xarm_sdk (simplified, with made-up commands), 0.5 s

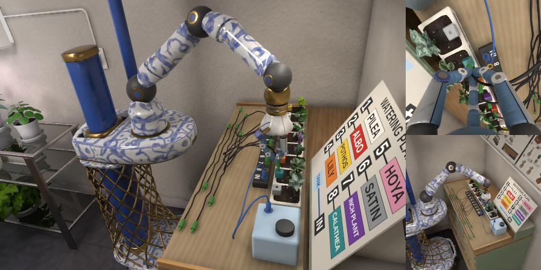R 565 -153 138, -1 -1 -100, -56 83 -1, 2, tips 0 -12 146, 6 3 147, -8 4 147. Base. Camera 622 -910 661, -31 81 -50, 95 29 -11
arm.set_servo_cartesian([564.5, -152.7, 137.6, -179.6, -0.9, -145.8])
arm.set_gripper_position(13)
arm.move_thumb(0.0, -11.7, 145.8)
arm.move_index(6.2, 3.0, 146.7)
arm.move_middle(-7.6, 4.4, 146.7)
base.move(0.0, 0.0, 0.0)

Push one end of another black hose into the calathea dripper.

arm.set_servo_cartesian([565.5, -150.7, 132.0, -179.6, -0.9, -145.8])
arm.set_gripper_position(0)
arm.move_thumb(0.0, -7.4, 143.8)
arm.move_index(-1.8, -0.8, 141.7)
arm.move_middle(0.5, 0.0, 141.9)
base.move(0.1, 0.0, 0.0)
